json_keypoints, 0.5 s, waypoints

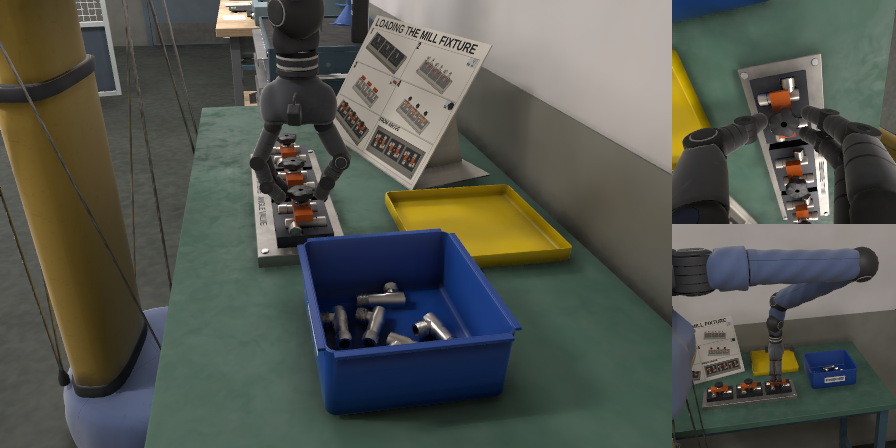R 446 -461 93, 0 1 -100, -100 10 0, 43, tips 0 -33 176, 15 32 178, -15 32 178. Base. Camera 485 -1256 456, 2 88 -47, 100 -2 0
{"arm": {"points": [446.3, -462.3, 212.8, 477.2, -464.0, 92.7, 414.8, -458.0, 92.9], "thumb": [0.0, -33.3, 176.4], "index": [15.2, 31.6, 178.2], "middle": [-15.2, 32.2, 178.0]}, "base": [0.0, 0.0, 0.000]}

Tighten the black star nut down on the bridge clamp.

{"arm": {"points": [446.7, -461.6, 212.8, 467.2, -436.5, 93.0, 426.1, -484.1, 92.5], "thumb": [0.0, -33.4, 176.3], "index": [15.2, 31.2, 178.0], "middle": [-15.2, 32.3, 177.9]}}
